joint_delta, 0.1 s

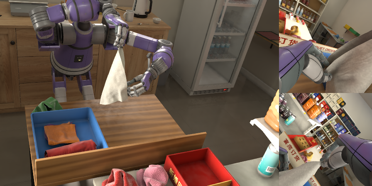R joints 155 15 -77 100 63 -92 57, 524 57 431, 48 -13 -87, 83 38 41, 0, tips 14 44 125, 22 51 126, 3 49 125, -13 47 122. L joints 110 64 -76 103 127 -31 30, 560 109 225, -14 -90 -41, -99 15 0, 22, tips 15 -28 124, 21 -65 126, 4 -66 126, -12 -66 121. Torso joints 340. Base. Camera 1634 -404 927, -75 41 -52, 39 91 16

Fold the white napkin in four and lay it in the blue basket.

Rt503518493i498487495m501496498r500500500 L495502492497514506478500t500500500i500500500m500500500r500500500 B500500500
